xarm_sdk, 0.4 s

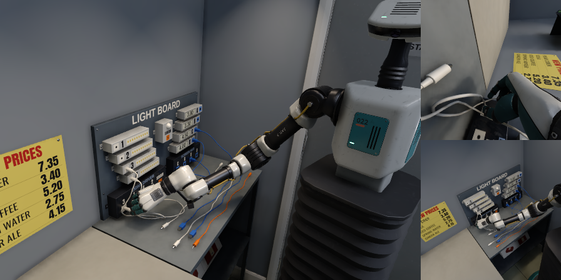R 474 -584 54, 28 -71 -65, 94 33 5, 9, tips 15 30 125, 16 64 125, 7 44 75, -10 40 66, -21 39 60. Base. Camera 900 193 701, -66 -65 -38, -71 70 6
arm.set_servo_cartesian([474.1, -584.4, 53.9, 175.7, 49.6, 105.9])
arm.set_gripper_position(78)
arm.move_thumb(14.9, 29.9, 124.6)
arm.move_index(15.6, 63.5, 125.2)
arm.move_middle(6.5, 43.7, 74.7)
arm.move_ring(-9.9, 40.1, 66.1)
arm.move_little(-21.1, 39.2, 59.6)
base.move(0.0, 0.0, 0.0)

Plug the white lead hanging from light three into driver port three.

arm.set_servo_cartesian([479.9, -605.3, 41.8, 175.3, 50.2, 105.6])
arm.set_gripper_position(80)
arm.move_thumb(15.1, 30.3, 124.7)
arm.move_index(15.3, 63.6, 125.6)
arm.move_middle(6.5, 43.7, 74.8)
arm.move_ring(-10.0, 40.1, 65.9)
arm.move_little(-21.7, 38.9, 59.7)
